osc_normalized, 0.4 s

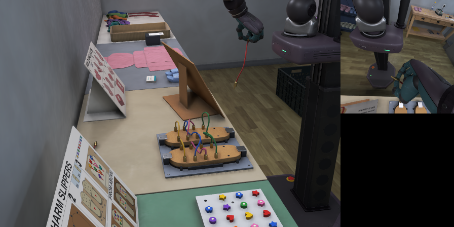R 322 139 353, 4 -40 -91, -94 30 -17, 0, tips 18 36 107, 18 57 108, 7 45 63, -11 43 55, -22 42 50. Base. Camera 761 1444 689, -9 -90 -42, -99 12 -4

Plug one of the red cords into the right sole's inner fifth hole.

[0.023, 0.007, -0.007, 0.000, 0.001, 0.000, 1.00, 0.000, 0.000, 0.000, 0.000, 0.000, 0.000, 0.000, 0.000, 0.000, 0.000, 0.000, 0.000, 0.000, 0.000, 0.000, -0.006, -0.006, 0.001]
